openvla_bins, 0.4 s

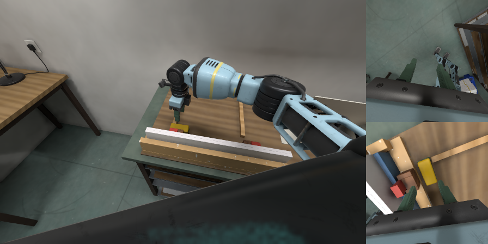R -15 -35 671, -1 66 75, 33 -71 62, 53. L -531 183 287, 6 73 68, 85 -40 35, 51. Base. Head -14 49. Camera 1428, 0 -66 -75

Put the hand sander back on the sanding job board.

152 121 72 127 191 203 124 128 128 128 128 128 128 117 128 128 128 128 128
